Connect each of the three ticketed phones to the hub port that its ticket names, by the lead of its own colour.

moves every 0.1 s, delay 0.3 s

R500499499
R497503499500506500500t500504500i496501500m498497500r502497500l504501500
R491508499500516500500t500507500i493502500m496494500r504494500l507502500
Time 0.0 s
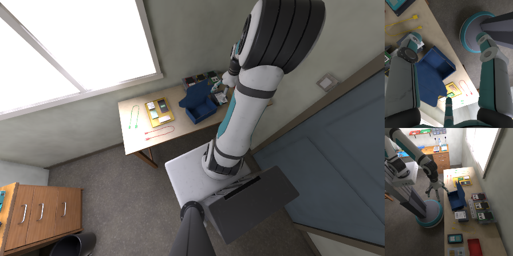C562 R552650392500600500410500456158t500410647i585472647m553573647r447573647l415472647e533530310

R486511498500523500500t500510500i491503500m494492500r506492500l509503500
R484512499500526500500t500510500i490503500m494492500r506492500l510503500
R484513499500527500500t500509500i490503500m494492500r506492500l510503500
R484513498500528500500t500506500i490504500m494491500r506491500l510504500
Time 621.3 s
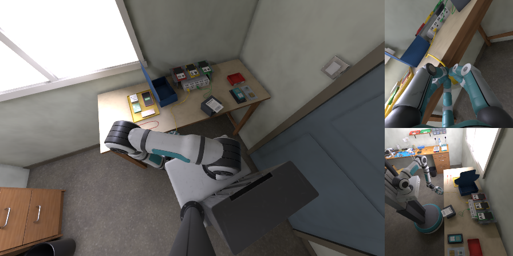C562 R468715354523522595479596483013t500489645i510497643m513511645r488510646l491497644e441602296

R500492497481493493500
R500491498478494495500
R500490499476494497500
R500490500474495498500
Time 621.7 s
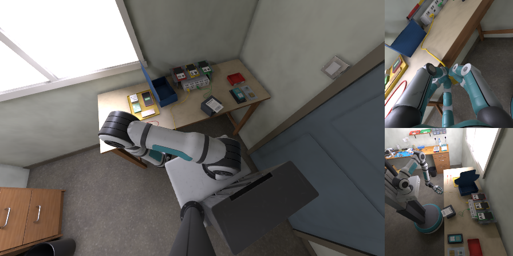C562 R467713352517543589492590457013t500489645i510497643m513511645r488510646l491497644e446585299

R501490501471497499500
R501490502469498501500
R502490503470499501500
R502491503475499501500
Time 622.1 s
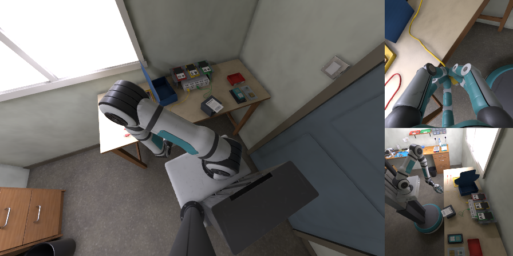C562 R467710351513574567499567426013t500489645i510497643m513511645r488510646l491497644e461562309

R500493502482500502500
R500496501486500501500
R501497501488499501500
R502497501489499501500
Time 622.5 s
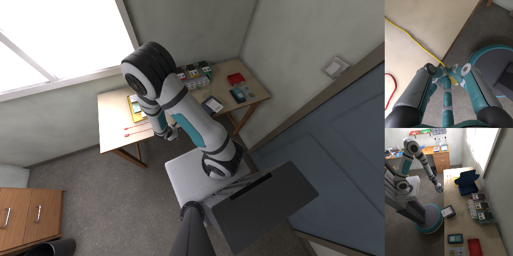C562 R467707351510593536499536407013t500489645i510497643m513511645r488510646l491497644e477550317

R502496501490500500500
R501497501491500500500
R501497501492499500500
R502497500492499500500
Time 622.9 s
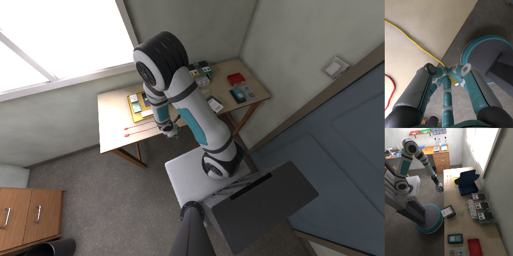C562 R467706351509597520499520402013t500489645i510497643m513511645r488510646l491497644e483547320

R502497500493499501500
hold
R501500499502500499500
R501501498507501498500
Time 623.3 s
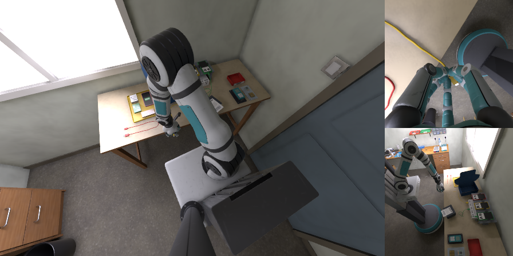C562 R466705352508599509499509400013t500489645i510497643m513511645r488510646l491497644e486547323

R501502497509501499500
R501502497510500499500
R501502498511500499500
R501502498512501498500
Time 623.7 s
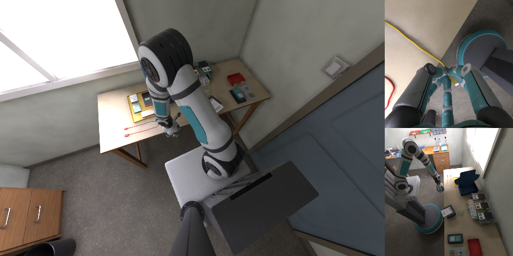C562 R467706352510598516499517401013t500489645i510497643m513511645r488510646l491497644e484547321

R500503498514501498500
R500503498516501498500
R500504497518501498500
R500505497521501498500
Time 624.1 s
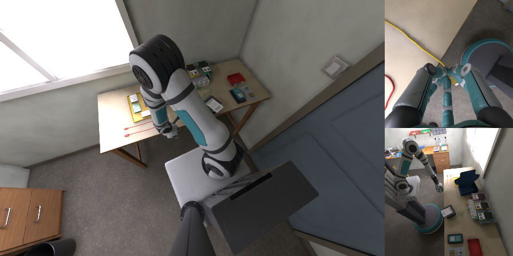C562 R467707351513594531499531405013t500489645i510497643m513511645r488510646l491497644e480549318

R500505497521501498500
R500503498516501498500
R501502498510501499500i497501499m493496497r507496496
Rt500497500i503499501m496501499r503501498l497499500
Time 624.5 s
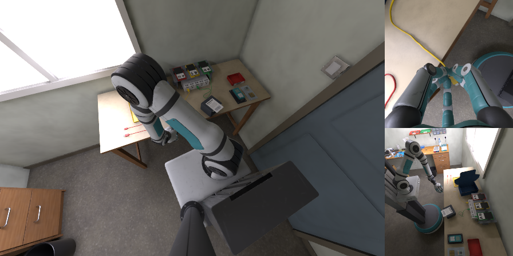C562 R466709351517580558500559419013t500489645i510497643m513511645r488510646l491497644e465558311

Rt500488501i512496502m502508500r498509500l488496502
R501499500t500484502i516494503m504511501r495513501l483494503
Rm504512501r495513501
Rt500493501i508497502m503509501r496509501
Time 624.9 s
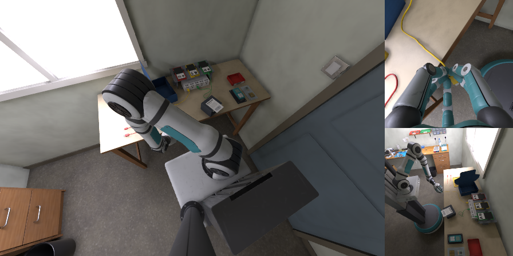C562 R466710351518574565500566425018t500485645i513496644m513513646r487512645l488496644e461562308

Rm501504500r498503500
Rm500501500
Ri501500500m500499500
Rr501499500
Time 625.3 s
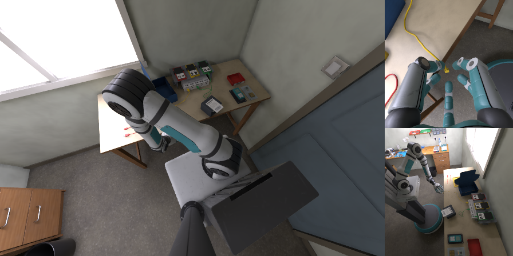C562 R466710351518574565500566425042t500472647i526491647m517524647r483524646l474491647e461562308

hold
R501498500
R501496501
R501495501
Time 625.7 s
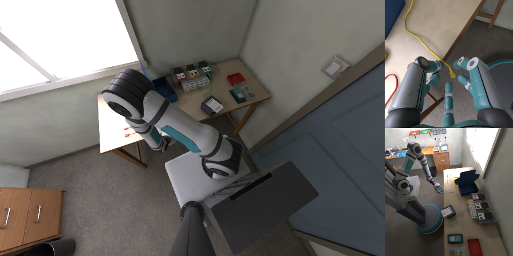C562 R466710351518574565500566425041t500472647i527491647m517523646r483523646l473491647e461561308

R501495500
R501495499
R500496498
hold
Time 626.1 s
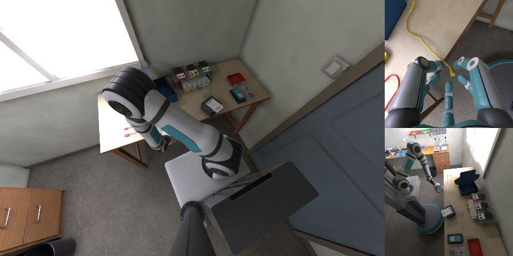C562 R466708351518574565500566425041t500472647i527491647m517523646r484523646l473491647e462560308

hold
hold
hold
hold
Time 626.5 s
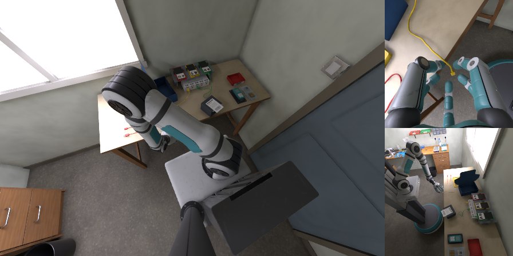C562 R466707351518574565500566425041t500472647i527491647m517523646r484523646l473491647e463559307

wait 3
R501500499502500500500
R501500499504500500500
R501502498506501501500
R501503497508502501500
R500504496511502501500
R500505495513502501500
